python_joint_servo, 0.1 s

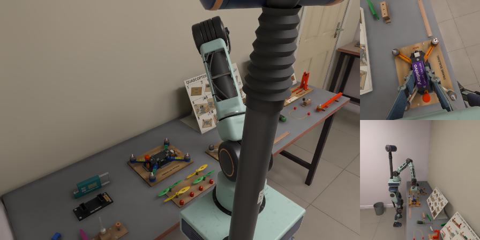R joints 19 42 -30 115 20 14 -149, 345 -399 86, 0 -34 -94, -100 -1 0, 33. Torso joints 429. Base. Camera -278 466 833, 66 -54 -53, -64 -77 -1
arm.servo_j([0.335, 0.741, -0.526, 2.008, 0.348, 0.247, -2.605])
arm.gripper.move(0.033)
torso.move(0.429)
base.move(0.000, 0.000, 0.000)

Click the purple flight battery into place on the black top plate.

arm.servo_j([0.343, 0.742, -0.518, 2.009, 0.347, 0.241, -2.609])
arm.gripper.move(0.022)
